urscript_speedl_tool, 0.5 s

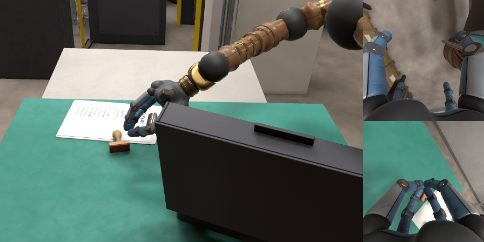R -102 681 949, -77 61 -21, -26 0 96, 8, tips 0 -14 179, 13 0 179, 0 13 179, -13 0 180. L 451 536 324, -10 99 2, -51 -7 86, 195, tips 0 110 179, 110 0 179, 0 -110 179, -110 0 179. Camera 814, 3 56 82, 100 -5 0

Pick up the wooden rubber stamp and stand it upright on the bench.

speedl(in_tool([0.000, 0.075, 0.009, -0.08, -0.26, 0.41]), a=5) # right
rq_move(170) # right
set_thumb([0.000, -0.046, -0.002]) # right
set_index([0.048, 0.000, -0.001]) # right
set_middle([0.000, 0.048, -0.001]) # right
set_ring([-0.049, 0.000, -0.001]) # right
speedl(in_tool([0.000, 0.000, 0.000, 0.00, 0.00, 0.00]), a=5) # left
rq_move(0) # left
set_thumb([0.000, 0.000, 0.000]) # left
set_index([0.000, 0.000, 0.000]) # left
set_middle([0.000, 0.000, 0.000]) # left
set_ring([0.000, 0.000, 0.000]) # left
